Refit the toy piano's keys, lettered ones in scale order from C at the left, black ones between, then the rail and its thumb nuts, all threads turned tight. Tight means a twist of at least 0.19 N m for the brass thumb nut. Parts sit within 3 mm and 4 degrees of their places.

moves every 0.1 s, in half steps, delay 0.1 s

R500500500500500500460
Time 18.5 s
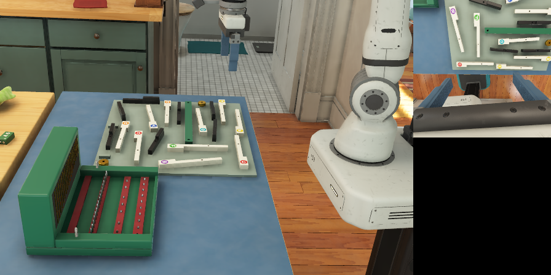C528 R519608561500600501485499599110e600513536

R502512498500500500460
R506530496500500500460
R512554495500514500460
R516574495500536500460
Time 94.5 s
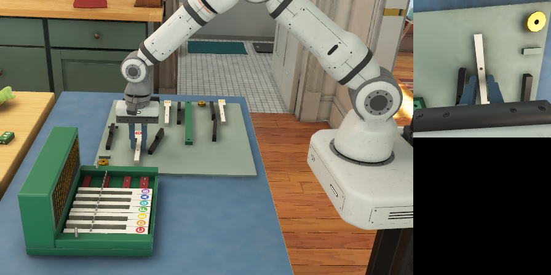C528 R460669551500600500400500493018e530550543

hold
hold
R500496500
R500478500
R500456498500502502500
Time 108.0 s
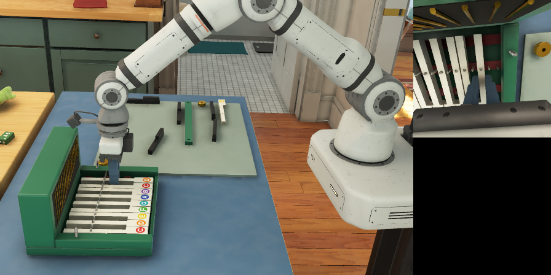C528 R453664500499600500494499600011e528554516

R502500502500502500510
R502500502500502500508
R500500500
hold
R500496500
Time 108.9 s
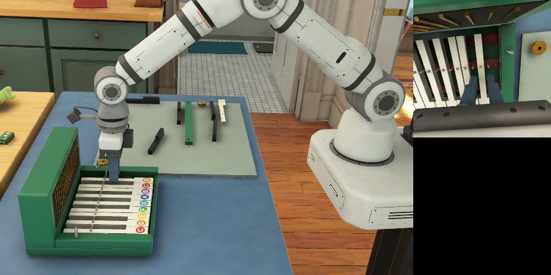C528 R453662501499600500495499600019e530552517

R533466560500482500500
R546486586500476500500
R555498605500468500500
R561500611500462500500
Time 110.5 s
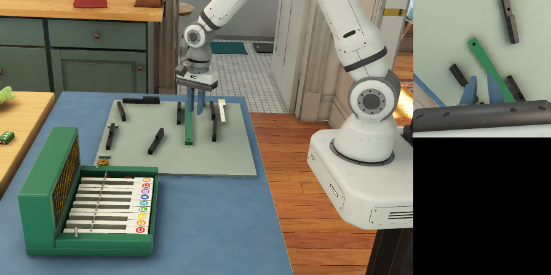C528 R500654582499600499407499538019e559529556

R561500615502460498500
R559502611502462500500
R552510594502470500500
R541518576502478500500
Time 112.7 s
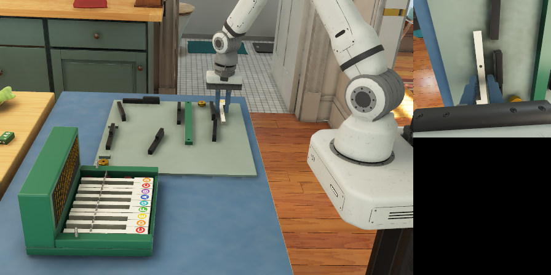C528 R520669616500600500400500494019e560537578

hold
hold
hold
R500488500
R500466500
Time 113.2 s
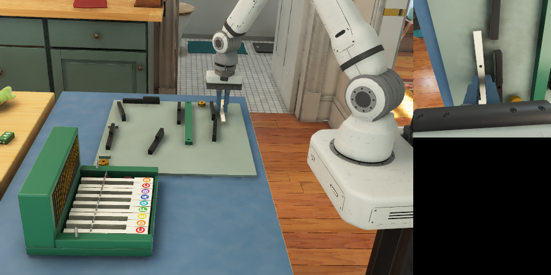C528 R520669616500600500400500494011e560537578

R496442492500502500500
R491422482500508500500
R478426457500516500500
R461450428500526500500
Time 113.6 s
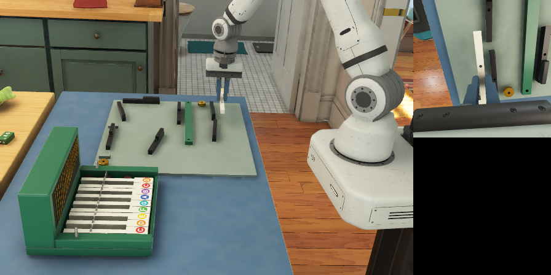C528 R519658615500600500400500497011e565531573

R446478402498536500500
R439494387498544500500
R437498381498550500500
R435500379498554502500
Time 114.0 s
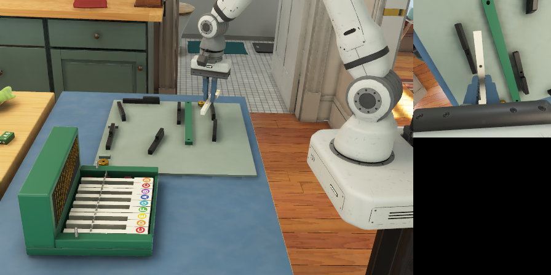C528 R507651593500600501403500526011e564527561

R433500379498556502500
R435500379498558500500
R435500379498560500500
R435502379500562500500
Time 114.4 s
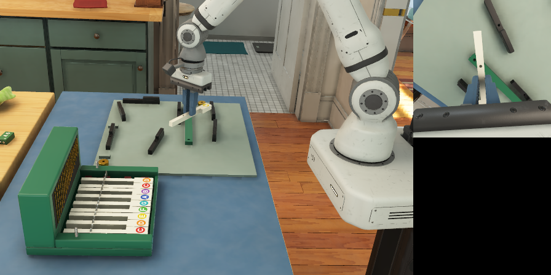C528 R493651568500600500422500563011e557528550

R435502379500560500500
R435502377498558502500
R435500379498556502500
R435500379498554500500
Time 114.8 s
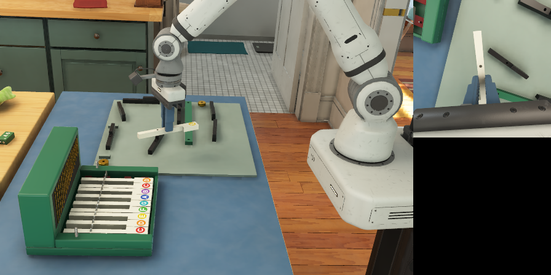C528 R479651543499600501456499590011e550531539

R433500379498548500500
R435502379500544502500
R439506391500534502500
R442514411498520500500
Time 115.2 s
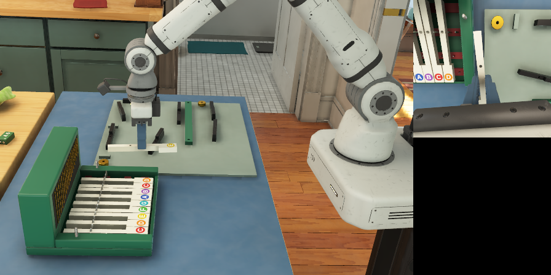C528 R465651518499600501489498599011e541538527

R447524442498508500500
R455532470
R472526491
R488512499
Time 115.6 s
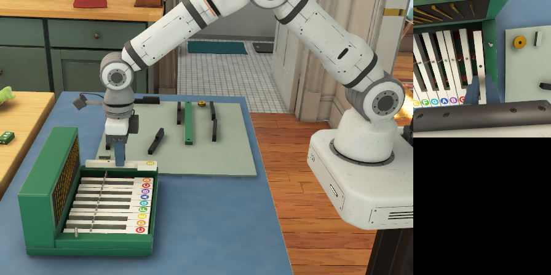C528 R454657507500600501495499600011e532548521

hold
hold
R500500500
R500502500
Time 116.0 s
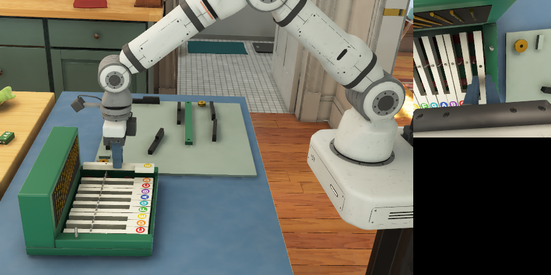C528 R454657507499600501495499600011e531550520

R500504500
R500506500
R500506502
R500506502
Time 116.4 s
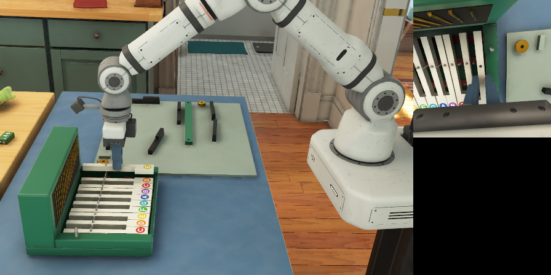C528 R454658507499600501495499600011e531550520

R500508500
R500508500
R500508500
R500508500
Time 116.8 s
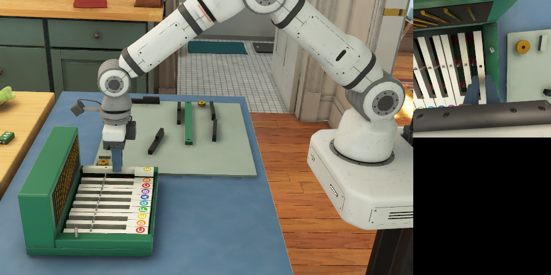C528 R453660508500600501495499600011e530551520

R500508500
R500508500
R500508500
hold
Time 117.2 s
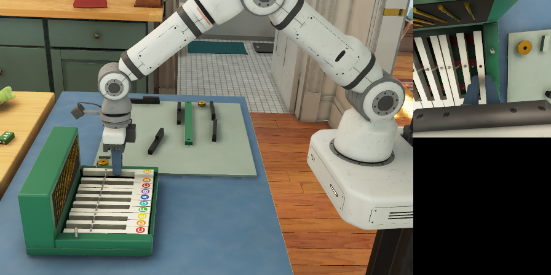C528 R453662508499600501495499600011e529552520

R500502500
hold
hold
R502500500500500502510
R502500500500500502508
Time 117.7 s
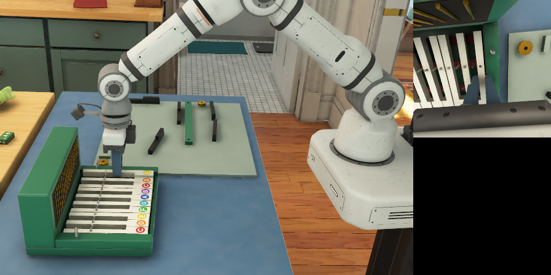C528 R453662508499600501495499600011e529552520

hold
hold
R500490500
R500472500
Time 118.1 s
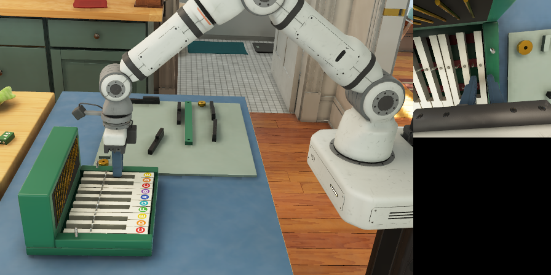C528 R454662508499600501495499600019e529552520

R502456510500496500500
R509454526500490500500
R516466553500474500500
R524484581500456498500
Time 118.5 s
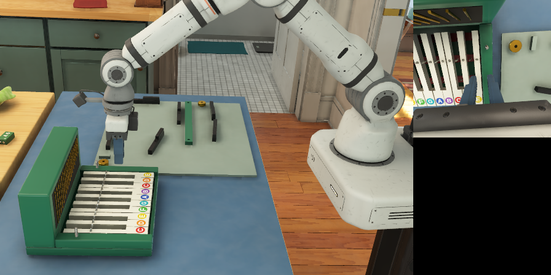C528 R455654511498600501489499599019e533548522

R530496599500440498500
R533502606500428500500
R533502606500422500500
R533502606500420500500
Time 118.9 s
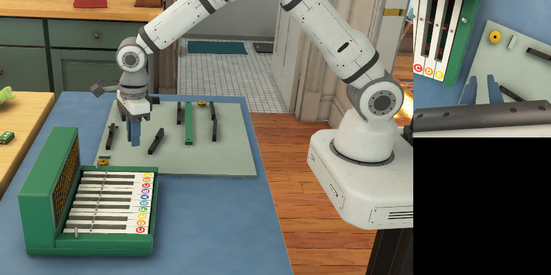C528 R461654532499600500446500584019e537542531

R533502606502420500500
R533502608502422500500
R532504601502430500500
R528508587500446500500
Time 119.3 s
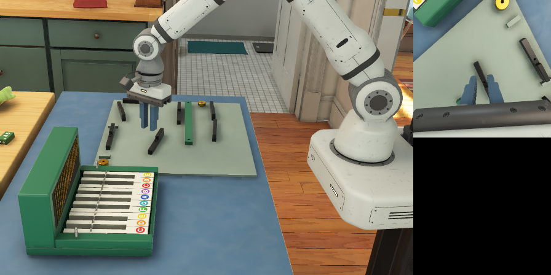C528 R469654554499600500409500542019e541539542

R519516563500464500500
R510526534502480500500
R505526514502490500500
R502514504
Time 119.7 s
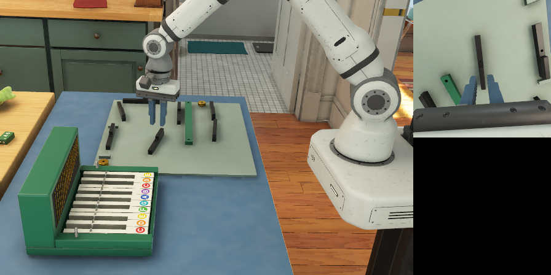C528 R472658565500600500402500519019e541539549

hold
hold
hold
hold
R500516500
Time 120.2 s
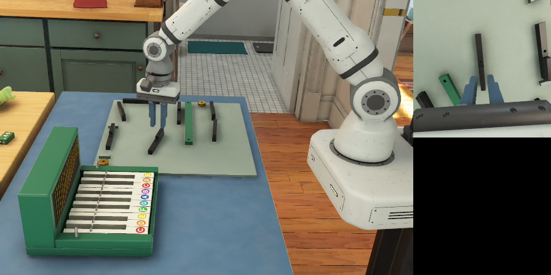C528 R473659565500600500402500519019e541540549

R500534498
R500540498
R500534500
R502518500
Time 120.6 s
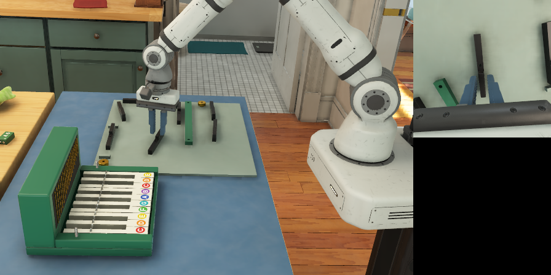C528 R472665565500600500402500519019e538543550

hold
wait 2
R500500500500498500481
hold
hold
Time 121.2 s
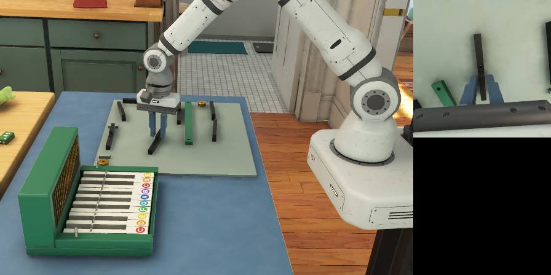C528 R473667565500600500402500518019e537544550

hold
hold
hold
R500488500
R500466500
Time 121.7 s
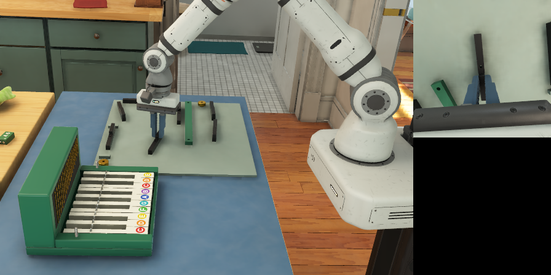C528 R473667565500600500402500518010e537544550

R500444492500502500500
R499428476500506500500
R494434446500516500500
R492456414500526498500
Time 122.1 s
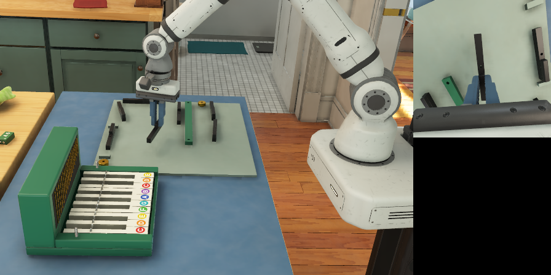C528 R472655562499600500402499521010e542539548

R489482387500536498500
R488494373500546500500
R488498367498552500500
R490498367498554500500
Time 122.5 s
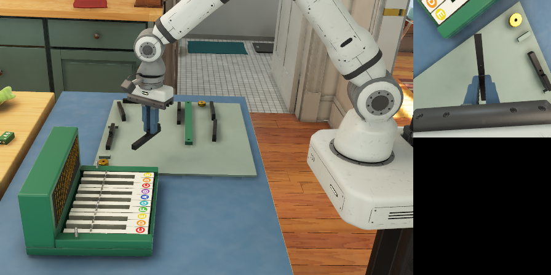C528 R469651538500600501412499548010e543536537

R488502367498556500500
R488502367498558500500
R488500367500560500500
R490498367500560500500
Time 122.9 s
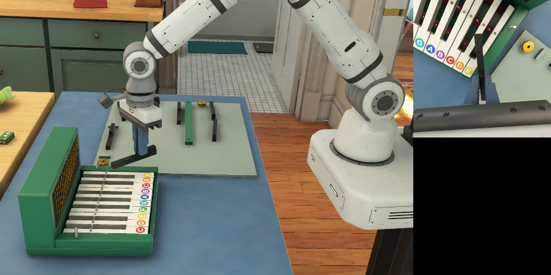C528 R466651510500600501439499579010e541539524

R490500367498556500500
R488500367498552500500
R488500369500548500500
R490500369500544500500
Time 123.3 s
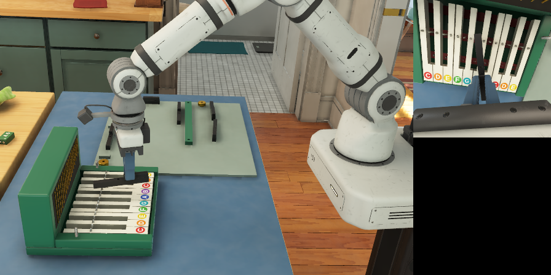C528 R463651482500600501475499597010e539544510

R487504381498532502500
R482508401498518502500
R475514431
R468522463
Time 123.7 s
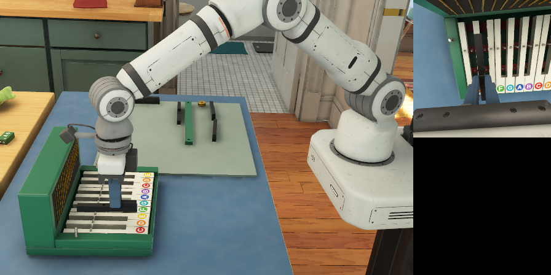C528 R460652459499600501495499600010e535553498

R473520487
R486510499
hold
hold
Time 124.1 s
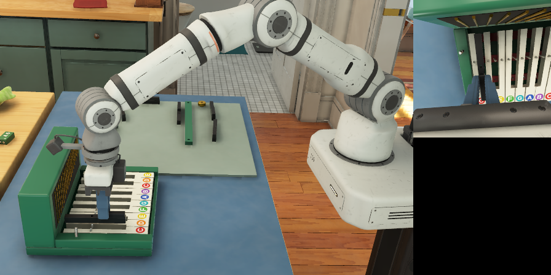C528 R455655456499600501495499600010e532561494

hold
R500502500
R498506500500500498500
R498508500
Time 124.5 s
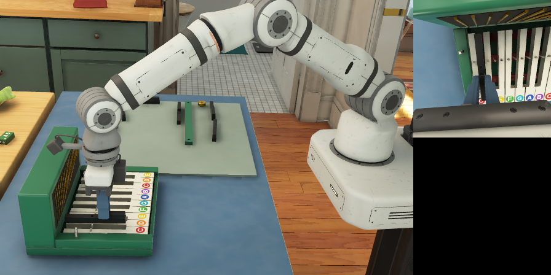C528 R455656456499600501495499600010e532561495

R498508500
R500506500
R502506500
R500508502
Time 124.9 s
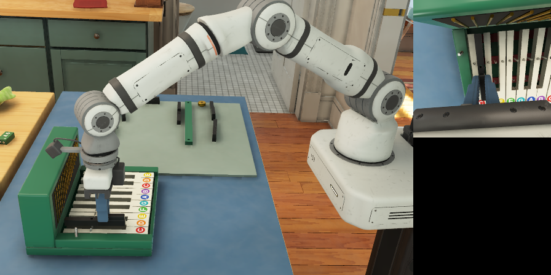C528 R455657456500600501495499600010e531562494

R500508500
R500510500
R500510500
R502510500
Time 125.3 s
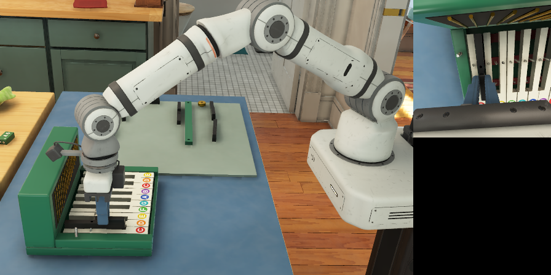C528 R455659456500600501495499600010e530563494

R502510500
R500510500
R500510500
R500508500
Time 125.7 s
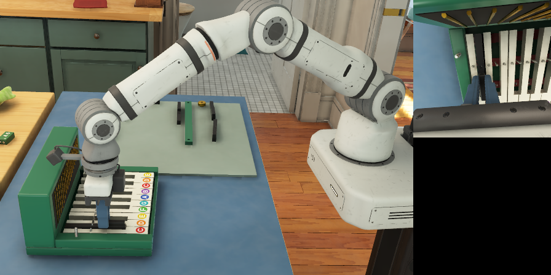C528 R455661456500600501495499600010e530564494

hold
hold
hold
R500500500500500498510
R500500500500500498508
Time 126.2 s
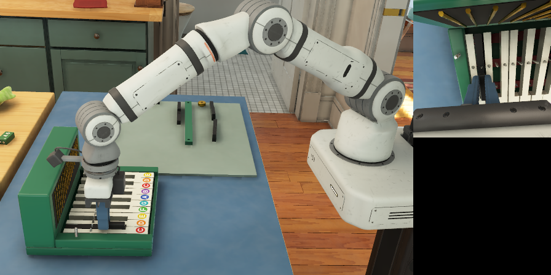C528 R455662456500600501495499600010e530564494

R500500500500500500500
hold
R502486500
R502468502
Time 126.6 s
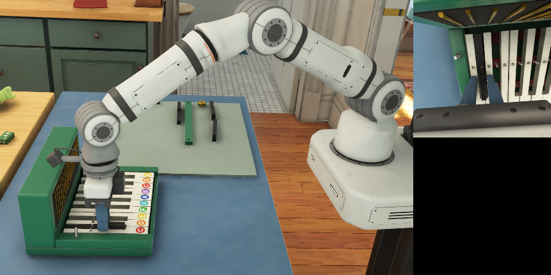C528 R455662456500600501495499600018e529565494

R497454514500496500500
R495452534500492500500
R489464564500482500500
R486484595500470500500
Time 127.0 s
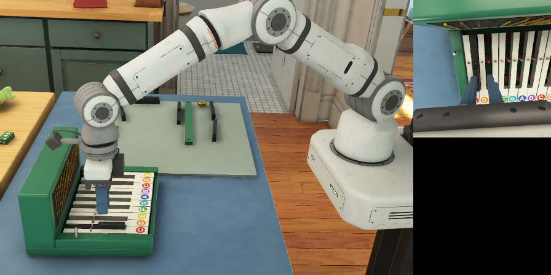C528 R454653461500600501490499600018e531560496

R481498619500460500500
R478502629500452500500
R478502631500446500500
R480502631500444500500
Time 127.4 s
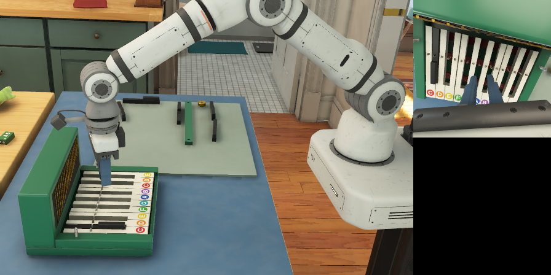C528 R450653486500600500460500592018e530554508

R478502631500442502500
R478502631502438502500
R480500631502438500500
R480502631502438500500
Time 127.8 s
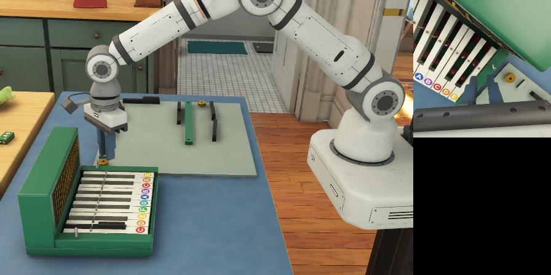C528 R446653513500600500425499566018e529552522

R478502631500438500500
R478502631500440500500
R480502631500444502500
R480502631502448502500
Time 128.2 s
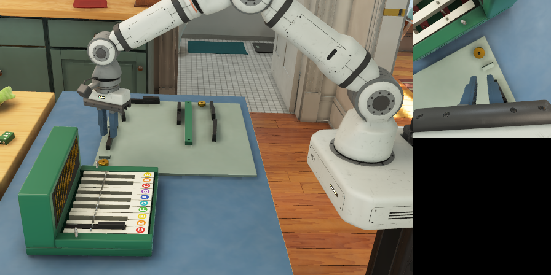C528 R443653538500600500406500533018e526555536

R483504621502456500500
R483506603500466500500
R489516576500476500500
R494526544502486502500
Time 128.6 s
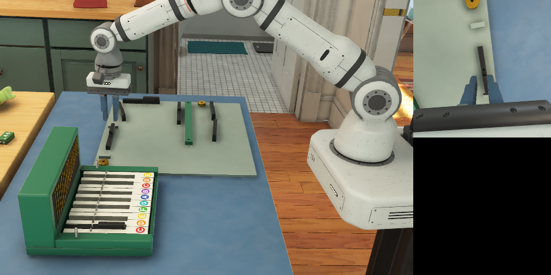C528 R439655565500600500400500499018e523561548

R497528520502492502500
hold
R500504500500500500500
hold
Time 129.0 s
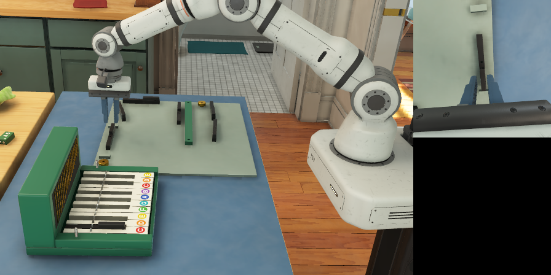C528 R438659569499600500400499494018e522564552

hold
hold
R500516502
R498534502
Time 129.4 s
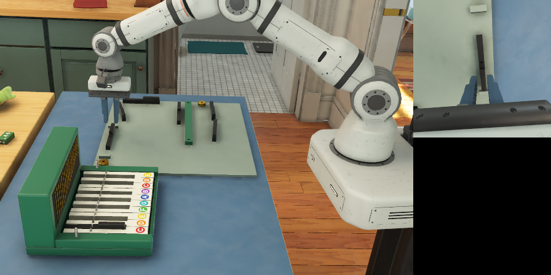C528 R438659569500600500400500494018e522564552

R498540502
R498532502
R500518500
hold
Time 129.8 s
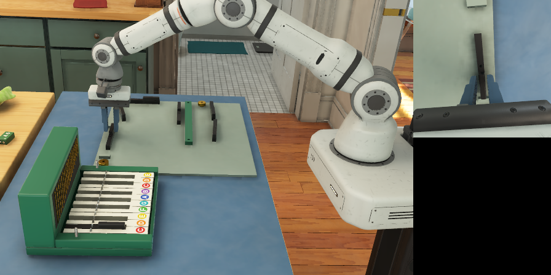C528 R438667569500600500400500494018e520568552

hold
hold
R502500500500500500482
hold
hold
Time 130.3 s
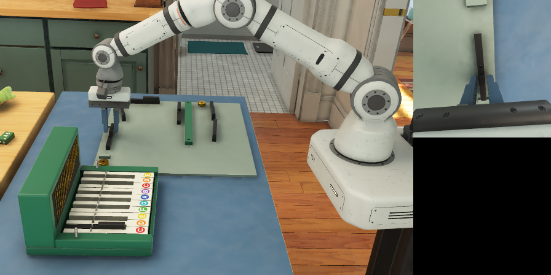C528 R438667569500600500400500494014e520568552

hold
hold
R500498500
R500486500
R500466500
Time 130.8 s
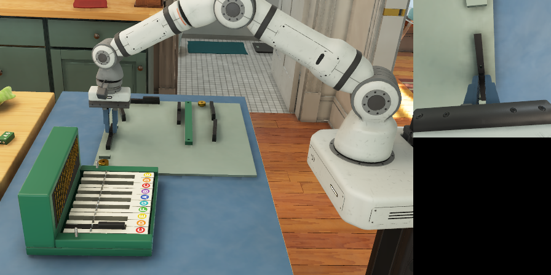C528 R438667569500600500400500494010e520568552

R506442492500504500500
R517426481500508500500
R534434455500518500500
R553458426500532498500
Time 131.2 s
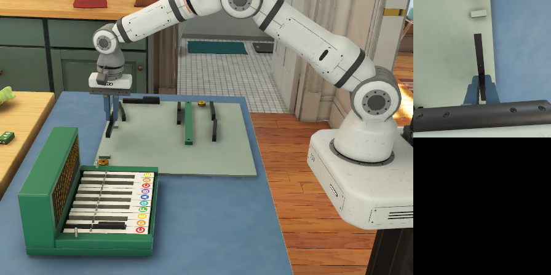C528 R439657567499600500400499497010e523562551

R564480403500544498500
R565492389500554498500
R557496380498560500500
R546498374498564500500
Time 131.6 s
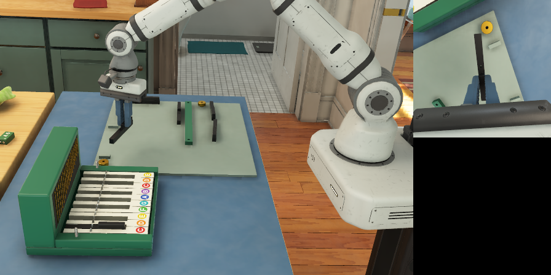C528 R453651545499600501405499532010e532547541

R532500369498568498500
R520500367498570498500
R512500366500568500500
R508500366500568500500
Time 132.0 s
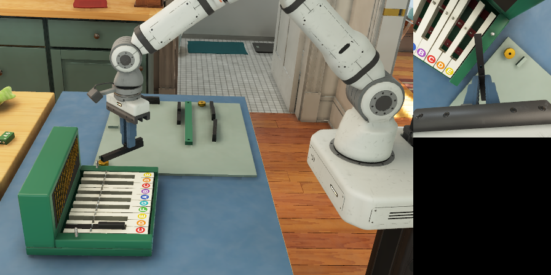C528 R459651518499600501432499573010e536543528

R506500366498566500500
R506502366498562500500
R508500366498556500500
R508500366500550500500
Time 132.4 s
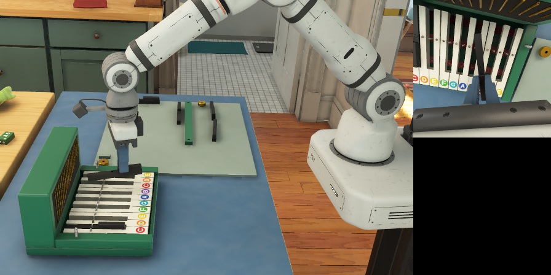C528 R459651489499600501472499596010e536545514

R503504380500538500500
R496508402498520500500
R485514431498508500500
R474522463
